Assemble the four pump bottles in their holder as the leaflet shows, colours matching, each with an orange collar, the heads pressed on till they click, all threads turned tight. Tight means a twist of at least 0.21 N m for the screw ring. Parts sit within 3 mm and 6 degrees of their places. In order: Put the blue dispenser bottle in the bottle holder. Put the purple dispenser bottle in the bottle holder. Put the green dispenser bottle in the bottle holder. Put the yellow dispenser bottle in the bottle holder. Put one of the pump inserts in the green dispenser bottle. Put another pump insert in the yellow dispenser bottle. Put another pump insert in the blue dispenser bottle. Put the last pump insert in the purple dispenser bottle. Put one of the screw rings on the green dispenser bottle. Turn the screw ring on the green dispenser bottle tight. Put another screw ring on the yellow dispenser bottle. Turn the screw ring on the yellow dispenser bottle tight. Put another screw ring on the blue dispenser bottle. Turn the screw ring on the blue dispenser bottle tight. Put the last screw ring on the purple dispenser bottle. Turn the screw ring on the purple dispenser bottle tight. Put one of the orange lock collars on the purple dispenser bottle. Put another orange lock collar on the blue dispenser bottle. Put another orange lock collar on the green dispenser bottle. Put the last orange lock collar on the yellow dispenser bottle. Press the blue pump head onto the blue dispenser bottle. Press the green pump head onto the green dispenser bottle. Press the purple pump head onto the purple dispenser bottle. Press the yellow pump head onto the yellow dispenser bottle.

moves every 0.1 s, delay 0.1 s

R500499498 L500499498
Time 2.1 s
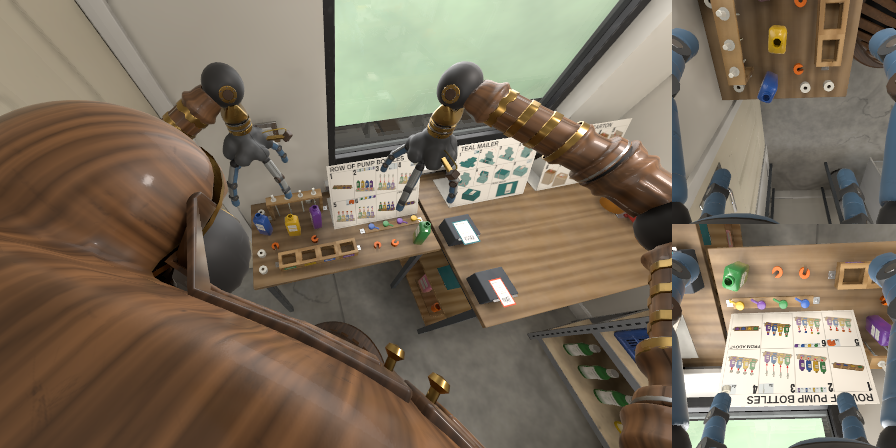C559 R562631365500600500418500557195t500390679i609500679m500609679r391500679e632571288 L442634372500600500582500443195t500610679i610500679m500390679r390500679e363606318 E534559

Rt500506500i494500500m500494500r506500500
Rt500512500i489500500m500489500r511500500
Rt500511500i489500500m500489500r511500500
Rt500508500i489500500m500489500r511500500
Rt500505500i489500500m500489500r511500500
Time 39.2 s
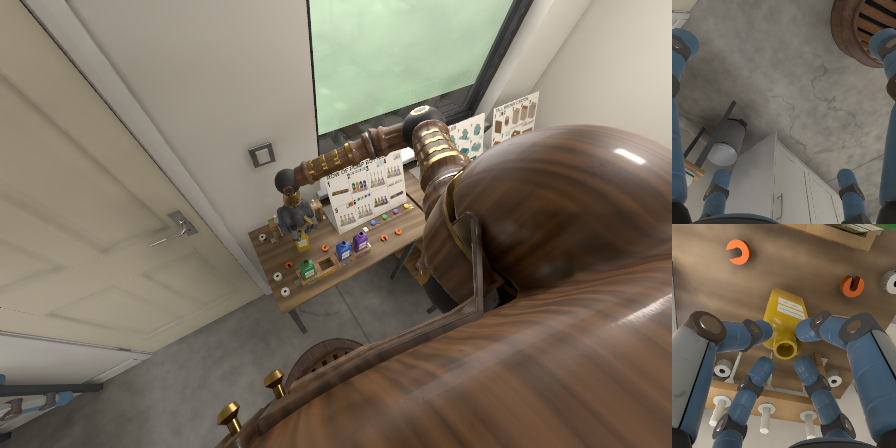C555 R463698377500600501400500501037t500471679i529500679m500528679r471500679e559586383 L347635226500600500582500557195t500610679i610500679m500390679r390500679e370607133 E465555

Rt500505500i495500500m500494500r505500500e498504499
Rt500505500i494500500m500494499r505500500
Rt500505500i494500499m500494499r506500499
Rt500505500i494500500m500494500r506500500
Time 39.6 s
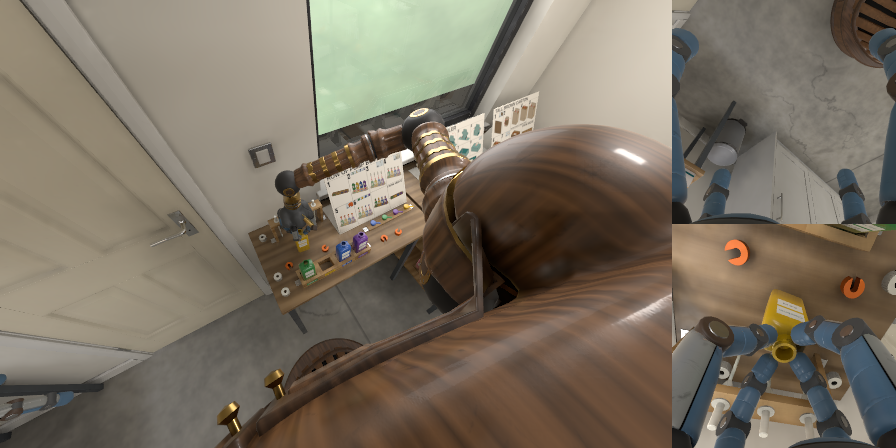C555 R463699377500600501400500501025t500477679i524500679m500522679r476500679e559588383 L347636226500600500582500557195t500610679i610500679m500390679r390500679e370607133 E465555

Rt500505500i495500500m500498500r505500500
Rt500501499i498500499m500498499r501500499
Rt500504497i494500496m500493496r505500496
Rt500507496i490500494m500488494r510499494
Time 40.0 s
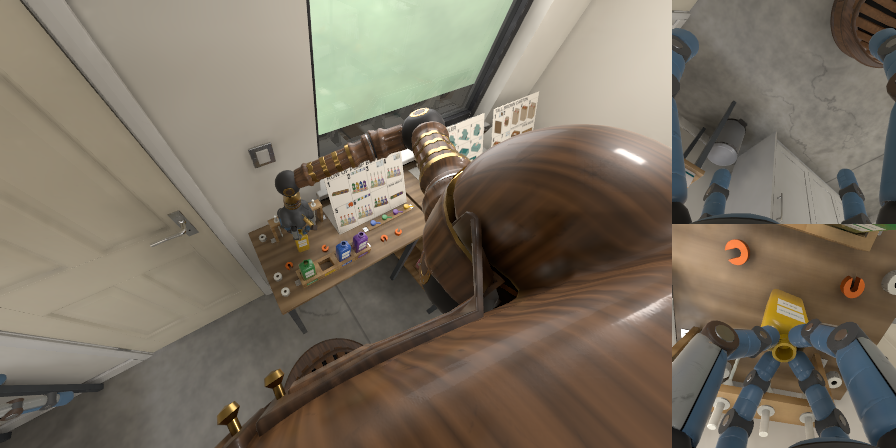C555 R463699377500600501400500501020t500480679i520500680m500520680r480500679e559588383 L347636226500600500582500557195t500610679i610500679m500390679r390500679e370607133 E465555

Rt500509496i488500494m500487493r512500494
Rt500508496
Ri489500494
R502498499
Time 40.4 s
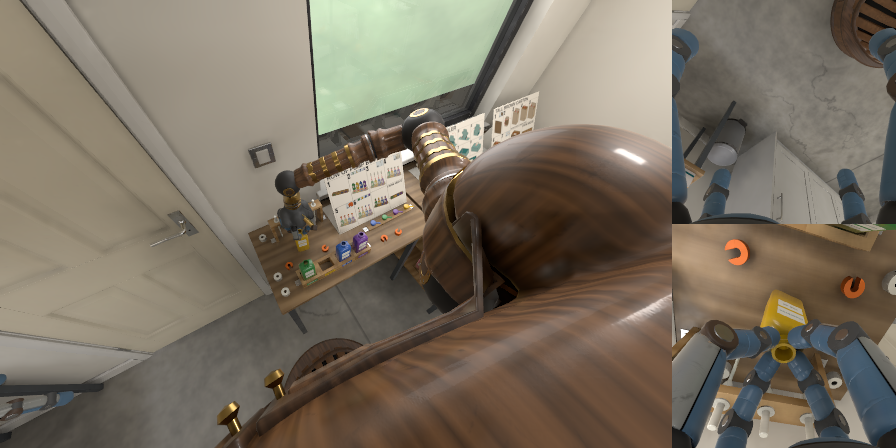C555 R463699377500600501400500501018t500481679i519500679m500519679r481500678e559588383 L347636226500600500582500557195t500610679i610500679m500390679r390500679e370607133 E465555

R503488498
R506477496500499500500
R516470487500498500500e514481501
R527469476500497500500e523479499
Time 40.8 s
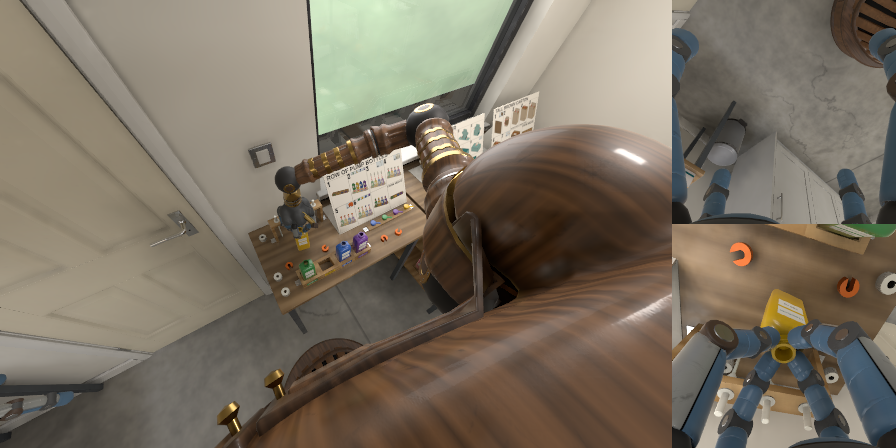C556 R465692375499600501400499500018t500481679i519500678m500519679r481500678e561585383 L347636226500600500582500557195t500610679i610500679m500390679r390500679e370607133 E465555

R535475468499495500500e529480497
R540484464499494500500e531486494
R542493463499494499500e531491493
R539500465499495499500e527497492
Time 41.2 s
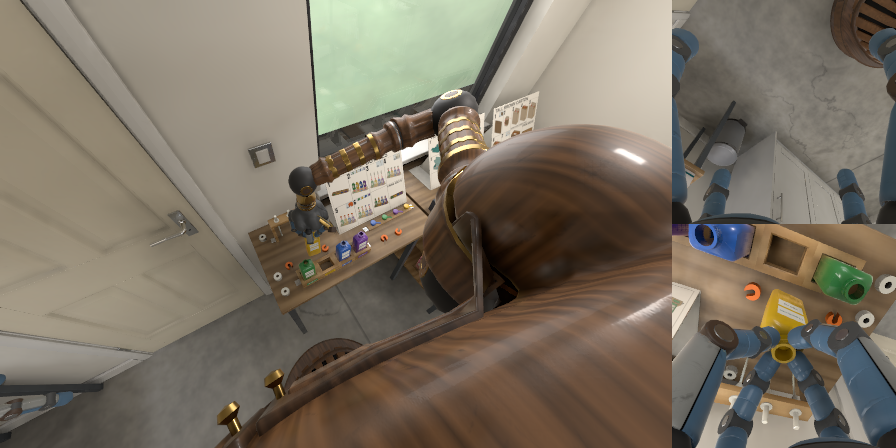C555 R479683361499600501400499493018t500481679i519500678m500519679r481500678e574576382 L347635226500600500582500557195t500610679i610500679m500390679r390500679e370607133 E465555

R529506474499497500500e520504492
R519509483e511505495
R510507491499499499500e503503499
hold
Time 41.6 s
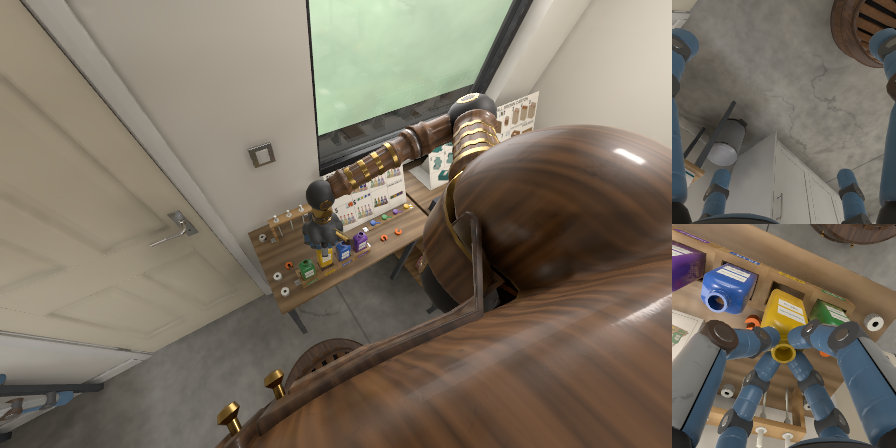C555 R490685352499600501401499489018t500481679i519500678m500519679r481500678e583576378 L347635226500600500582500557195t500610679i610500679m500390679r390500679e369607134 E465555

hold
hold
R501504499501497500500i489499495m502488494r511501495
R501508498501495500500
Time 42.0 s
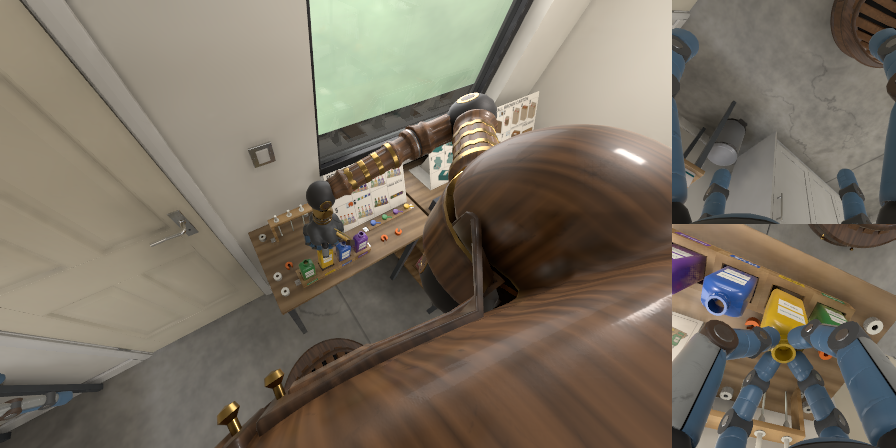C555 R490685351500600500401500487018t500481679i519500678m500519679r481500678e584576378 L347635226500600500582500557195t500610679i610500679m500390679r390500679e370607134 E465555

R501512498500496499500
R501515500
R501517500
R502517499
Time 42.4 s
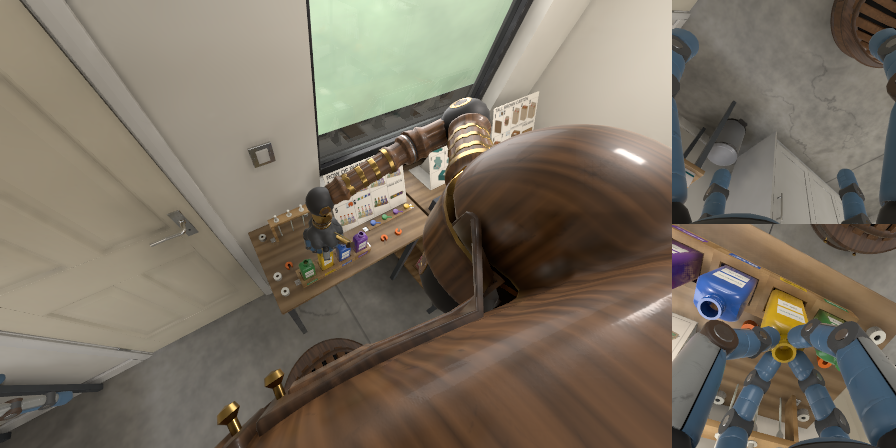C555 R490691351501600501402501483018t500481679i520499679m501519679r482500678e581579379 L347635226500600500582500557195t500610679i610500679m500390679r390500679e370607134 E465555

R502514500
R501509500
R501504499
R501501499
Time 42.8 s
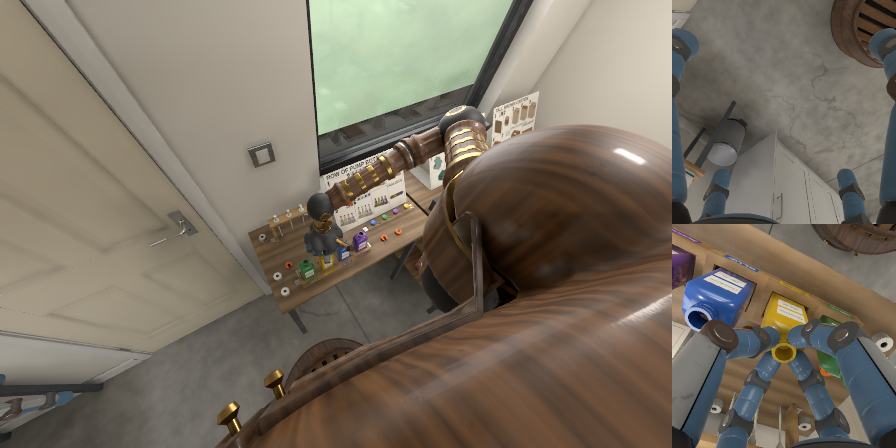C555 R490697351501600501401501483018t500481679i519499679m501519679r482500678e581584378 L347635226500600500582500557195t500610679i610500679m500390679r390500679e369607134 E465555

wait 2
Rt500504498i494500497m500494497r505500497
Rt500499500i499500500m500499500r501500500
R501500500500499501500i501500500m500501500r499500500
R501499500t500499500i502500500m500502500r499500500
R501491499500500500500t500498500i502500500m500502500r498500500
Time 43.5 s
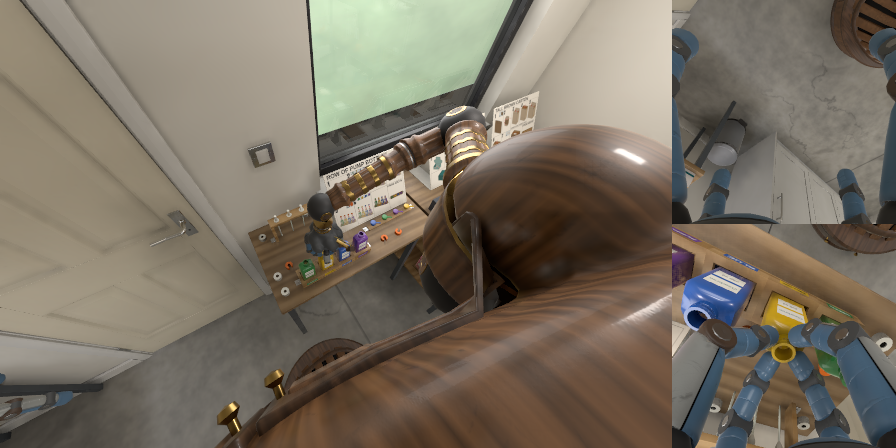C555 R490697351500600501402500482021t500479679i521499679m500520679r480500679e581584378 L347635226500600500582500557195t500610679i610500679m500390679r390500679e370607134 E465555

R500481500500501500500t500497500i503500500m500503500r497500500
R494475505500502500500t500492500i508500500m500509500r492500500
R486475512500503500500t500491500i509500500m500510500r490500500e488483506
R473478520500505500500
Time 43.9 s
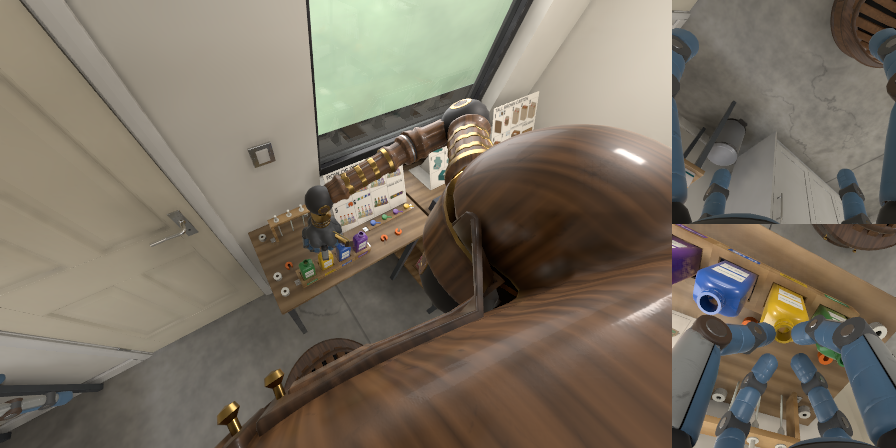C555 R488689353500600501401500484033t500473679i526499679m500526679r475500679e581580379 L347635226500600500582500557195t500610679i610500679m500390679r390500679e369607134 E465555

R463480528500508500500
R458484531500510500500i502501500
R457488533500512501500e465500508
R456491533500514501500e463502507
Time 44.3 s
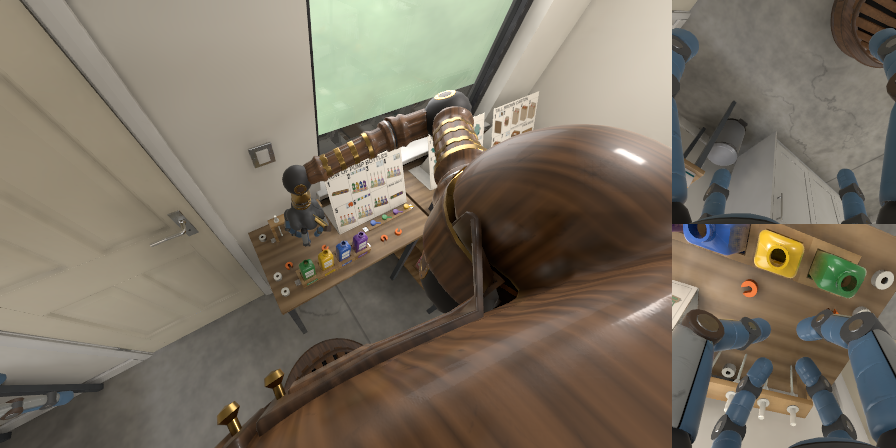C555 R472681365500600501400500497043t500468679i531500679m500531679r469500679e570577382 L347635226500600500582500557195t500610679i610500679m500390679r390500679e370607134 E465555

R456493533500514501500e462503506
R456496533501513501500
R457498533501511501500
R458501532501508501500
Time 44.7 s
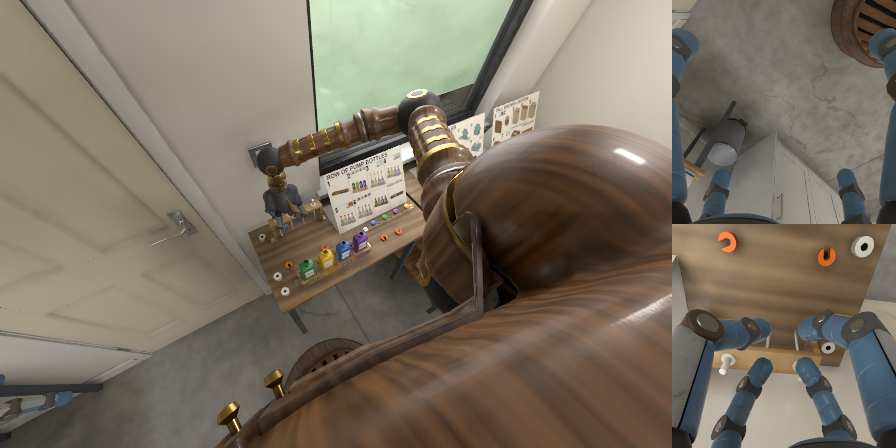C555 R452678380500600500402500517043t500468679i532500679m500531679r469500679e554577385 L347635226500600500582500557195t500610679i610500679m500390679r390500679e370607133 E465555

R463506529501506501500e461508499
R474510521501504501500e470508498
R485512513501502501500e480507498
R494508506e492508498
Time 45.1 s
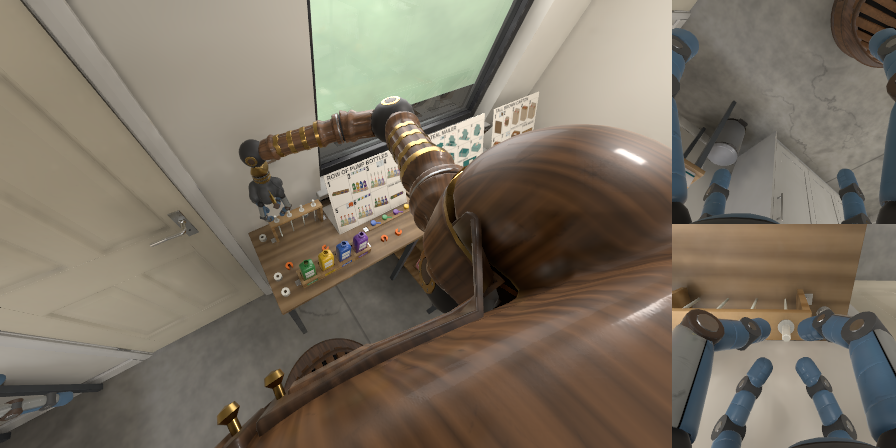C556 R438681390500600500403501525043t500468679i532500679m500531679r469500679e539581385 L347635226500600500582500557195t500610679i610500679m500390679r390500679e370607133 E465555

R500502501e497504499
hold
hold
R501507500t500503500i496500500m500496500r503500500
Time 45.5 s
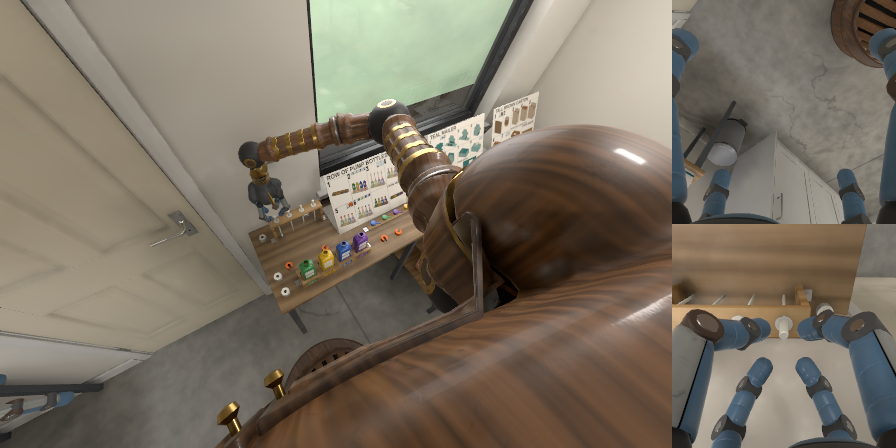C555 R436684392500600500403500526043t500468679i532500679m500531679r469500679e537583385 L347636226500600500582500557195t500610679i610500679m500390679r390500679e370607133 E465555

R501515501t500506500i494500500m500494500r505500500
R502518500i494500500m500494500r505500500
R502517500t500506500i494500500m500494500r505500500
R502514499t500506500i494500500m500494500r506500500
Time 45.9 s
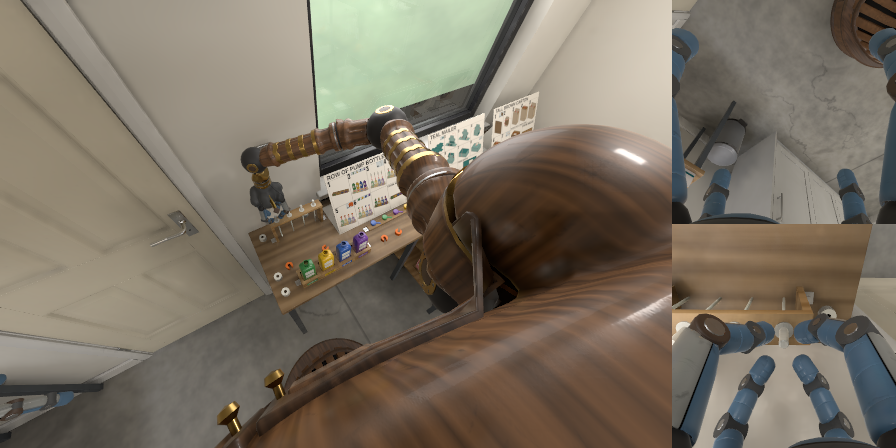C556 R436690392500600500403500526032t500474679i526500679m500526679r473500679e536586384 L347636226500600500582500557195t500610679i610500679m500390679r390500679e370607133 E465555

R502509499t500506500i494500500m500494500r506500500
R502504500t500506499i493500499m500493499r506500499
Rt500506499i493500499m500493499r506500499e498499500
R501499500t500505500i494500500m500494500r505500500
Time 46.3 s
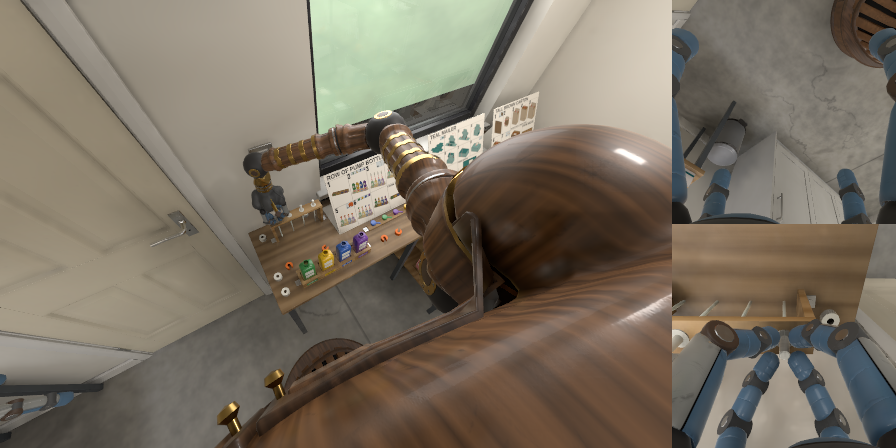C555 R437694392500600500403500526017t500482679i519500679m500518679r480500679e536589383 L347636226500600500582500557195t500610679i610500679m500390679r390500679e370607133 E465555

Rt500504500i495500500m500495500r505500500
Rt500505500i494500500m500494500r505500500
Rt500503500i494500499m500494499r505500500
Rt500499500i499500499m500499499r505500500
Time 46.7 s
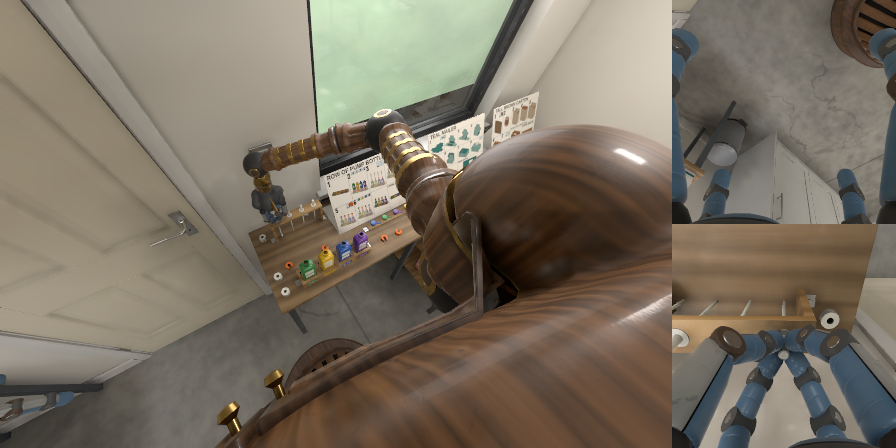C555 R436693392500600501403500526007t500486680i514500680m500514680r485500679e535589383 L347635226500600500582500557195t500610679i610500679m500390679r390500679e370607133 E465555

R502500500500501500500t500503498i494500497m500494497r504500498
Rt500507496i490500494m500490494r507500495
Rt500508496i488500494m500489494r508500495
Ri489500494r508500495
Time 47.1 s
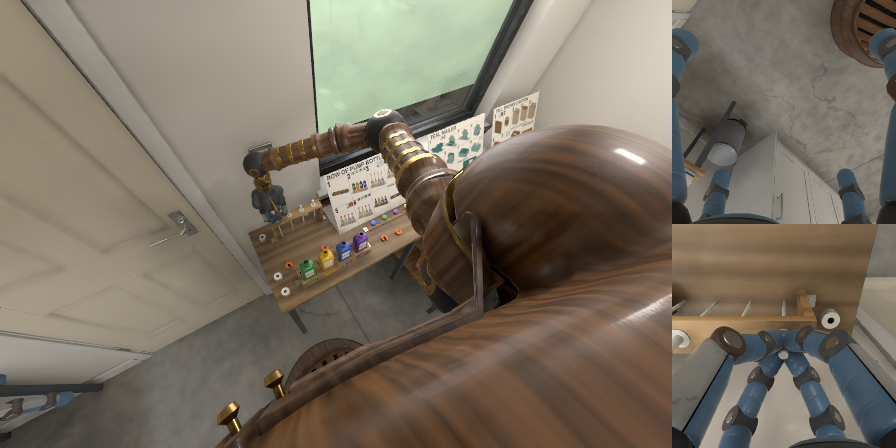C555 R436693392500600500404500526006t500487679i513500680m500513680r487500679e535589383 L347635226500600500582500557195t500610679i610500679m500390679r390500679e370607133 E465555

hold
R501497499
R501486499
R502473500
